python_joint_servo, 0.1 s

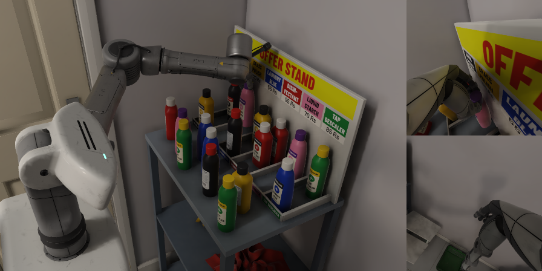R joints 16 127 16 104 120 -74 26, 489 -464 436, 0 0 -100, 100 0 0, 104, tips 9 -10 133, 25 112 135, 7 113 135, -11 113 131. L joints 92 78 -91 88 63 -79 123, 746 557 206, 37 -5 -93, -13 -99 0, 22, tips 15 -31 133, 26 -69 136, 6 -69 135, -11 -45 61. Torso joints 653. Base. Camera 68 -439 826, 37 73 -58, 89 -45 0
right.servo_j([0.276, 2.221, 0.272, 1.808, 2.092, -1.293, 0.451])
right.gripper.move(0.104)
right.move_thumb(0.009, -0.010, 0.133)
right.move_index(0.025, 0.112, 0.135)
right.move_middle(0.007, 0.113, 0.135)
right.move_ring(-0.011, 0.113, 0.131)
left.servo_j([1.598, 1.369, -1.588, 1.541, 1.108, -1.387, 2.151])
left.gripper.move(0.022)
left.move_thumb(0.015, -0.031, 0.133)
left.move_index(0.026, -0.069, 0.136)
left.move_middle(0.006, -0.069, 0.135)
left.move_ring(-0.011, -0.045, 0.061)
torso.move(0.653)
base.move(0.000, 0.000, 0.000)

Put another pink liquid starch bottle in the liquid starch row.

right.servo_j([0.282, 2.218, 0.268, 1.811, 2.090, -1.295, 0.452])
left.servo_j([1.608, 1.368, -1.584, 1.544, 1.109, -1.403, 2.148])
left.gripper.move(0.008)
left.move_thumb(0.018, -0.058, 0.124)
left.move_index(0.024, -0.053, 0.130)
left.move_middle(0.006, -0.058, 0.130)
left.move_ring(-0.011, -0.046, 0.060)
